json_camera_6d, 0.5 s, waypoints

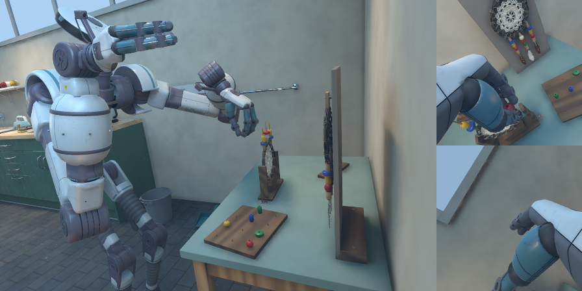R -109 -231 557, 98 -19 10, 16 32 -94, 119, tips 21 -14 152, 30 130 154, 6 130 155. L 91 -53 1012, 14 96 25, -84 -2 54, 10, tips 22 -43 153, 34 -72 155, 9 -74 155. Base. Camera 501, -13 -96 -25
{"right": {"position": [-0.109, -0.231, 0.557], "rotation": [-0.147, -0.929, -0.339, 0.157, 0.317, -0.935], "gripper": 0.119, "thumb": [0.021, -0.014, 0.152], "index": [0.030, 0.130, 0.154], "middle": [0.006, 0.130, 0.155]}, "left": {"position": [0.091, -0.053, 1.012], "rotation": [-0.527, 0.285, -0.801, -0.839, -0.022, 0.544], "gripper": 0.010, "thumb": [0.022, -0.043, 0.153], "index": [0.034, -0.072, 0.155], "middle": [0.009, -0.074, 0.155]}, "base": [0.000, 0.000, 0.000]}

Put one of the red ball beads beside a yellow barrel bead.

{"right": {"position": [-0.109, -0.231, 0.557], "rotation": [-0.147, -0.929, -0.339, 0.156, 0.317, -0.936], "gripper": 0.119, "thumb": [0.021, -0.014, 0.152], "index": [0.030, 0.130, 0.154], "middle": [0.006, 0.130, 0.155]}, "left": {"position": [0.154, -0.127, 1.076], "rotation": [-0.461, 0.286, -0.840, -0.878, -0.007, 0.479], "gripper": 0.000, "thumb": [0.021, -0.053, 0.150], "index": [0.033, -0.067, 0.153], "middle": [0.008, -0.068, 0.152]}, "base": [0.000, 0.000, 0.000]}
